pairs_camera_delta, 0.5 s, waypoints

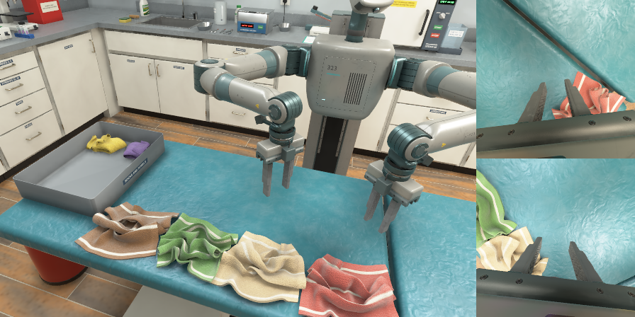R 114 86 922, -1 83 56, 86 -28 43, 59. L 381 175 855, -4 82 57, 48 51 -71, 40. Base. Camera 724, 3 -83 -56

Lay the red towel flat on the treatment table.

R: position x=+98 y=+92 z=-56 rotation rx=-2.2 ry=+3.2 rz=-4.8 grip=-9 | L: position x=+7 y=+47 z=-20 rotation rx=-0.7 ry=+15.9 rz=+15.1 | base forward=+0 left=+0 turn_left=+0.0
